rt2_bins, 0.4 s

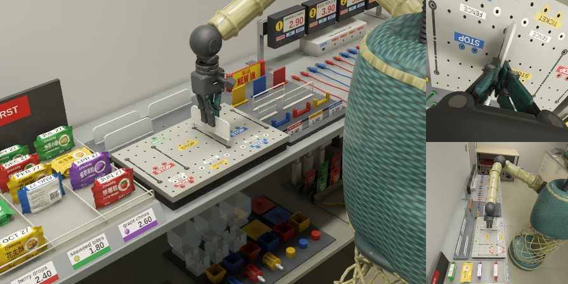R 631 90 66, -1 0 -100, 4 100 0, 3. Camera -571 1155 975, 64 -57 -52, -68 -73 -4

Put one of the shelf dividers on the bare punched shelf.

0 129 127 128 128 128 128 255
